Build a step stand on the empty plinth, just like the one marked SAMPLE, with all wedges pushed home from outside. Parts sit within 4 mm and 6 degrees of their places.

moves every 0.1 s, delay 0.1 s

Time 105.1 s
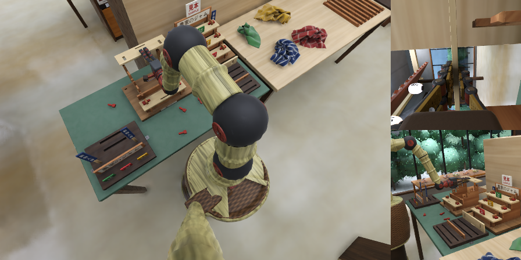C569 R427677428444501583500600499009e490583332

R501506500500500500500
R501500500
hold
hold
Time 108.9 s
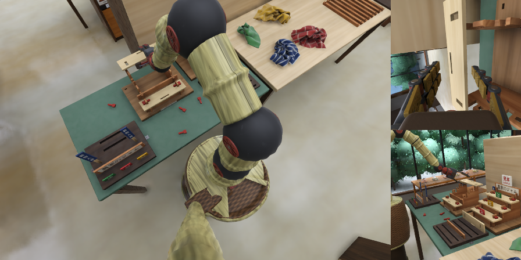C569 R430672425456559568532581451064e498554318

R491482515471499481500
R491485514472499481500
R493490512473500482500
R494496510474500483500
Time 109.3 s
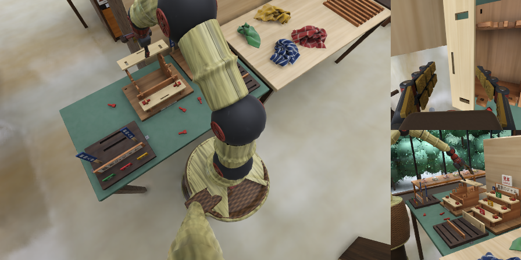C569 R425665430475589538550545426085e492553326

R496504508477500485500
R498516506480499487500
R500524503486499491500
R501523501492500495500
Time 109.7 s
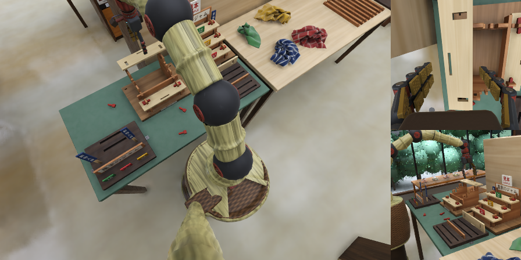C569 R423667434497600504556505418093e480573346

R502515499
hold
R502500498
Re494499509
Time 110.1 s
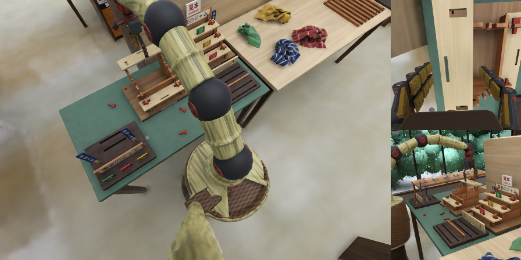C569 R423673434500600500556500417093e479576347

Re494500509
Re494499509
hold
hold
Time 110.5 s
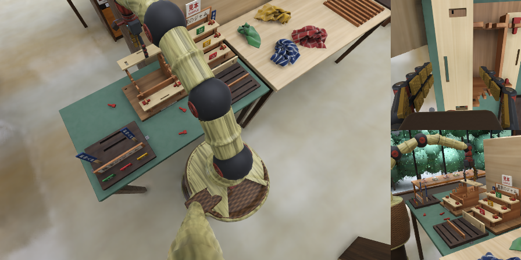C569 R423673434500600500556500417093e479577348

R502499499
R501502498500499500500
R501507498
R501512498
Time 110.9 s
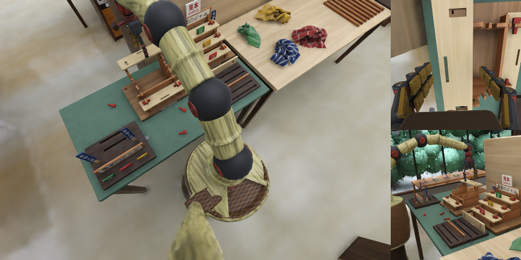C569 R423673434500600500556500417093e478577348

R502514499
R502512499
R502508499
R501504499
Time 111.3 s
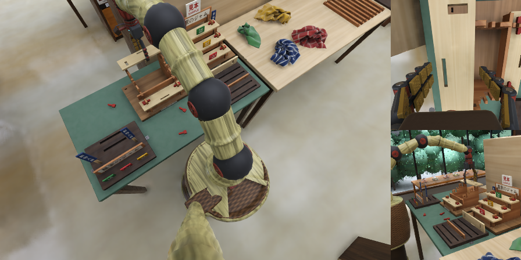C569 R423679433500600500557500418093e478579348

hold
hold
R502498499500500500466
hold
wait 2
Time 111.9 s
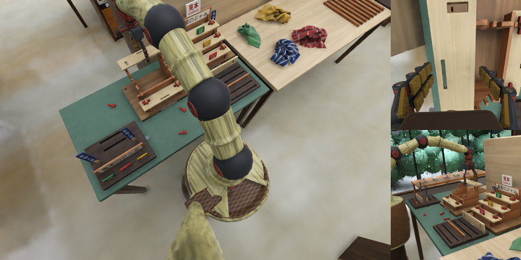C569 R423681433500600500557500418093e478579349

hold
hold
hold
hold
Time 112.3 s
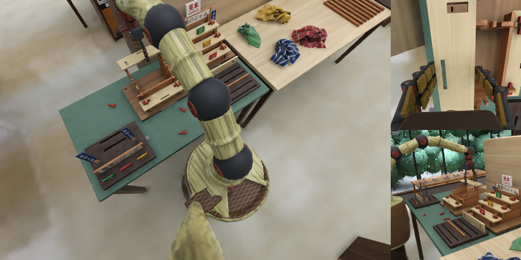C569 R423681433500600500557500418072e478579349

hold
hold
hold
hold
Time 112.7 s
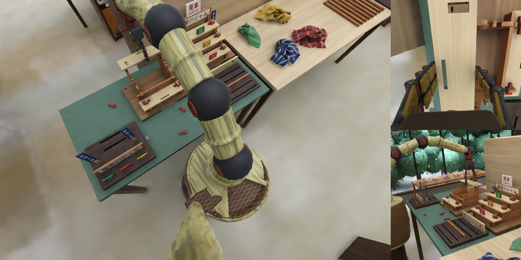C569 R423680433500600500557500418072e478579349

hold
hold
R502492499500497500500
R502486497500492500500
R504484494500482500500
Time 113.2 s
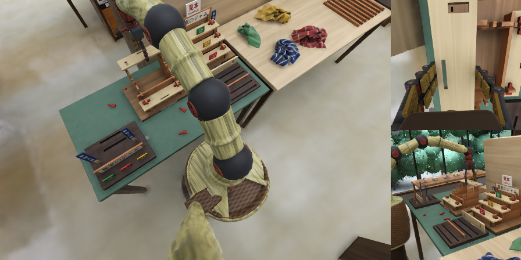C569 R423680433500600500558499418071e478579349

R506488489500473500500
R507492487500465500500
R508494486500460500500
R508495486500457500500
